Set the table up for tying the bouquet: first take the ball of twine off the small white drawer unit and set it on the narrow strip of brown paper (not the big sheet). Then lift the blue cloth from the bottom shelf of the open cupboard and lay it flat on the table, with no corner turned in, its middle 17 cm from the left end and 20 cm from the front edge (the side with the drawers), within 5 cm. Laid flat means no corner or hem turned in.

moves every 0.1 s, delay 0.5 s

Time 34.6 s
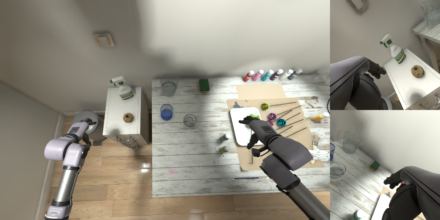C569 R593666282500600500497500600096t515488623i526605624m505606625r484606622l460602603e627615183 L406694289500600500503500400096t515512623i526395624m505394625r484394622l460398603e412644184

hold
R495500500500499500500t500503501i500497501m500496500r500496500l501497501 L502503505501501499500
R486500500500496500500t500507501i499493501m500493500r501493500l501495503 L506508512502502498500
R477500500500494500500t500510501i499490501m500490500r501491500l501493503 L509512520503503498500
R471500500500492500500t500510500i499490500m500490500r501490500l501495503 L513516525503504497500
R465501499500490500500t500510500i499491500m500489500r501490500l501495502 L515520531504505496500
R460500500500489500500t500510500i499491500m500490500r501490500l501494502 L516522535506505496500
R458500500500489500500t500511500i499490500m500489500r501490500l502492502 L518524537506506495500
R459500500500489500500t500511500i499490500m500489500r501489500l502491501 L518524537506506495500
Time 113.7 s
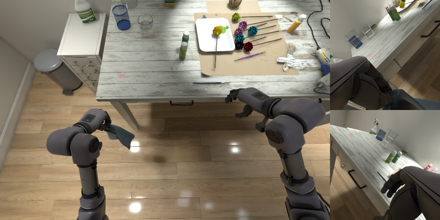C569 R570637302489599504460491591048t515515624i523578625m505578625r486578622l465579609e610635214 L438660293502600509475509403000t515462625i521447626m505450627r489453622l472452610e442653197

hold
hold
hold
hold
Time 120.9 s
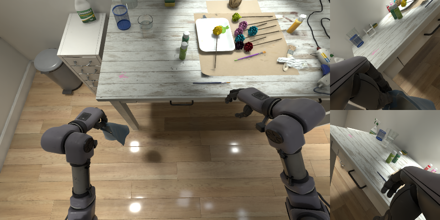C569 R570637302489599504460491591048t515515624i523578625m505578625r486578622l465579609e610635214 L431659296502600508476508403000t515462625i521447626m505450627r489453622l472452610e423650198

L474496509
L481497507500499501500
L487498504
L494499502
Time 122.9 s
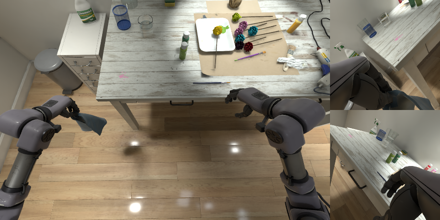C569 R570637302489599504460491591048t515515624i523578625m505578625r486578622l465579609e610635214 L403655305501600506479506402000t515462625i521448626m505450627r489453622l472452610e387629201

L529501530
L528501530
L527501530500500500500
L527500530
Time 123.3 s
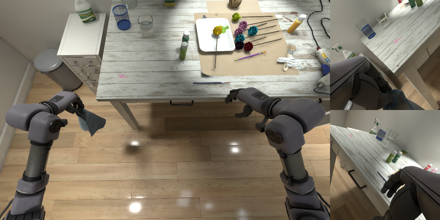C569 R570637302489599504460491591048t515515624i523578625m505578625r486578622l465579609e610636214 L410656312501600505479505402000t515462625i521448626m505450627r489453622l472452610e404640213

L528499530
L528500530
L527500530
L527500530
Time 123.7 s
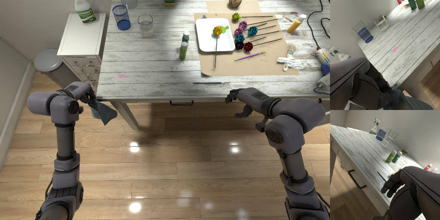C569 R570637302489599504460491591048t515515624i523578625m505578625r486578622l465579609e610636214 L421656324501600505479505402000t515462625i521448626m505450627r489453622l472452610e426645229

L527500530
L527500530
L526500530503501500500
L526500530505502499500
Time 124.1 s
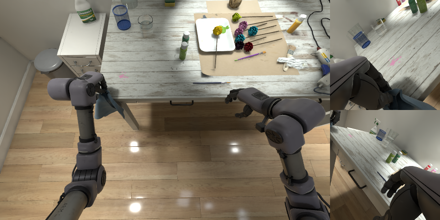C569 R570637302489599504460491591048t515515624i523578625m505578625r486578622l465579609e610636214 L433656337502600504479505402000t515462625i521448626m505450627r489453622l472452610e442643242

L525501530508503497500
L524501530510504497500
L524501530511504497500
L524501530511504496500
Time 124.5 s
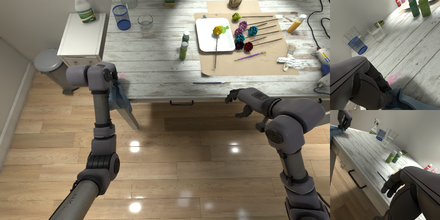C569 R570637302489599504460491591048t515515624i523578625m505578625r486578622l465579609e610636214 L444656350502600505478505402000t515462625i521448626m505450627r489453622l472452610e452637251

L524501530510504496500
L523501530510504497500
L524501531510504497500
L525502530510504497500
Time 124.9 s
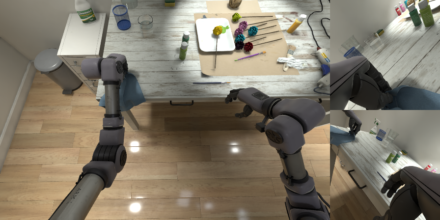C569 R570637302489599504460491591048t515515624i523578625m505578625r486578622l465579609e610636214 L455657363505599516474516405000t515462625i521447626m505450627r489453622l472452610e457632257

L523501530510504496500
L521501528510504496500
L518501525509503497500
L516501520507503498500
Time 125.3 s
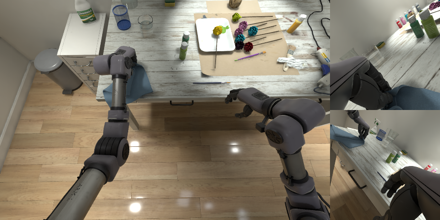C569 R570637302489599504460491591048t515515624i523578625m505578625r486578622l465579609e610636214 L465657376511595528469530410000t515462625i521447626m505449627r489453622l472452610e459626263

L511501514505502498500
L506501510503501499500
L502500505
L501499502m500514492
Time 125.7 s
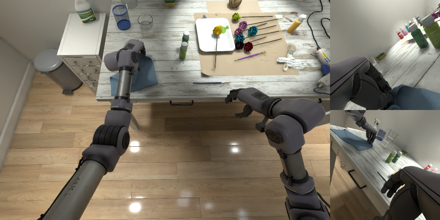C569 R570637302489599504460491591048t515515624i523578625m505578625r486578622l465579609e610636214 L475657389518590540466544417000t515462624i521447626m505449627r489453622l472452610e460615271

hold
hold
hold
hold
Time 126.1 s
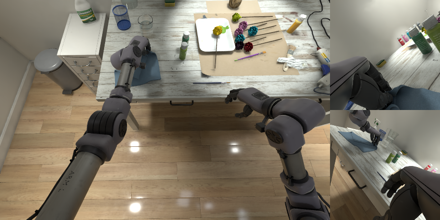C569 R570637302489599504460491591048t515515624i523578625m505578625r486578622l465579609e610635214 L480658394520587545464549421000t515462624i521447626m505449627r489453622l472452610e460606277

hold
hold
hold
hold
hold
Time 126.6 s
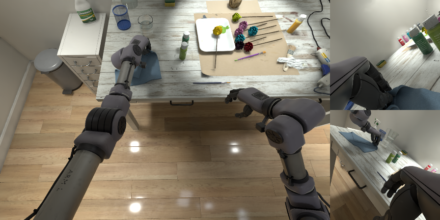C569 R570637302489599504460491591048t515515624i523578625m505578625r486578622l465579609e610635214 L480658395520587545465549420000t515462624i521447626m505449627r489453622l472452610e460606277

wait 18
Lt504465482i498523489m500513492l500499500
Lt502479491i499510495m500502496r499491501l499496500
Lt500506500i501489500m500487499r498476502l496480502
Lt500522500i502481499m500473500r498476500l494471500
Lt499527500i502480499m500479499r498479499l495478499
Lt499519500i502483499m500486498r499489498l498490498
Lt500510500i501492500m500496499l499496499
Lt500507500
Lt500507500
hold
